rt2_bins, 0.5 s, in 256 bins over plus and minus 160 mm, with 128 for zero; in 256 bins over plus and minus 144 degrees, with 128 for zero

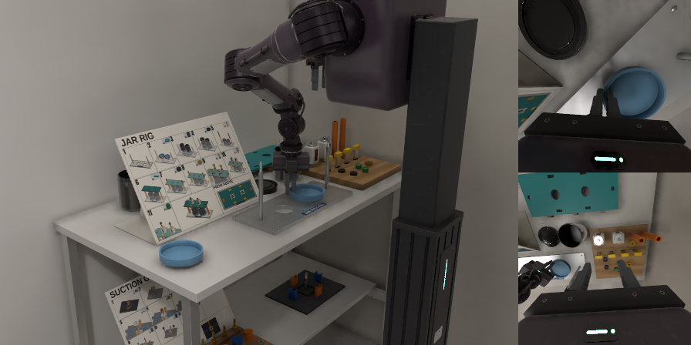R 482 -388 289, 0 0 -100, 0 -100 0, 50. L 381 -95 14, 1 0 -100, -76 -65 0, 6. Base. Camera -617 1229 653, 61 -72 -33, -76 -65 0

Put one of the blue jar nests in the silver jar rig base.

0 128 128 128 128 128 128 139 129 130 128 128 128 128 254 128 128 128
